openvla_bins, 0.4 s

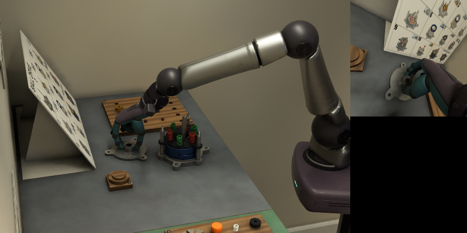R -132 81 1592, -3 88 48, -97 -14 20, 29, tips 15 24 125, 24 67 126, 6 68 125, -10 40 66, -21 39 60. Base. Camera 844, 3 -88 -48

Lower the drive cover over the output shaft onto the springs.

128 125 126 128 128 128 29 130 147 119 126 118 124 128 118 123 128 128 125 128 128 126 128 128 128
